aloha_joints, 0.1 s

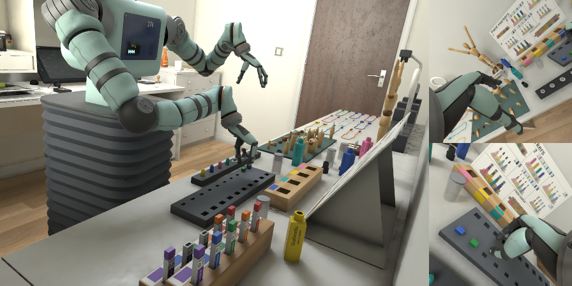R joints 48 12 -58 92 44 -115 118, 467 17 67, 0 0 -100, 98 -19 0, 9, tips 12 24 104, 13 55 106, 6 37 62. L joints 6 63 16 143 97 -116 79, 359 332 266, 0 0 -100, -100 0 0, 81, tips 13 10 103, 18 -89 104, 3 -90 105. Torso joints 271. Base. Camera 722 -863 396, -36 89 -29, 91 40 10
[0.109, 1.092, 0.286, 2.492, 1.686, -2.031, 1.385, 1.00, 0.013, 0.010, 0.103, 0.018, -0.089, 0.104, 0.003, -0.090, 0.105, 0.840, 0.213, -1.019, 1.608, 0.772, -2.014, 2.055, 0.12, 0.012, 0.024, 0.104, 0.013, 0.055, 0.106, 0.006, 0.037, 0.062, 0.271, 0.000, 0.000, 0.000]

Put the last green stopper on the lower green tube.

[0.112, 1.095, 0.285, 2.493, 1.689, -2.031, 1.388, 1.00, 0.013, 0.010, 0.103, 0.018, -0.089, 0.104, 0.003, -0.090, 0.105, 0.858, 0.142, -1.053, 1.535, 0.744, -1.998, 2.084, 0.12, 0.012, 0.024, 0.104, 0.012, 0.055, 0.106, 0.006, 0.037, 0.061, 0.271, 0.000, 0.000, 0.000]
